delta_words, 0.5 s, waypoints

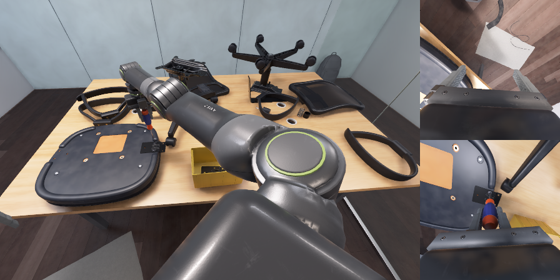R -286 497 611, 1 100 -2, 88 0 48, 30. L -596 520 117, 0 100 0, -65 0 -76, 110. Camera 744, 0 73 69, 100 0 0

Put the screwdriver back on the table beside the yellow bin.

R right 25 up 24 near 10 tipaway 2 cw 25 tipleft 2 close 10 L right 1 up 1 tipaway 0
